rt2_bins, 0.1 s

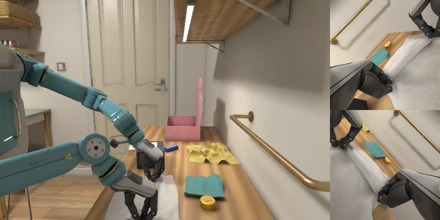R 622 -111 16, 2 1 -100, 99 14 2, 0, tips 16 36 125, 22 47 125, 4 45 124. L 626 90 16, 2 0 -100, -99 15 -2, 0, tips 15 -36 124, 24 -48 125, 5 -49 125. Base. Camera 704 -545 378, -6 98 -19, 100 6 0

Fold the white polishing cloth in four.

0 128 128 131 128 128 128 255 129 131 125 128 126 126 128 127 127 128 128 131 128 128 128 255 129 125 125 128 129 127 128 129 127 128 128 128
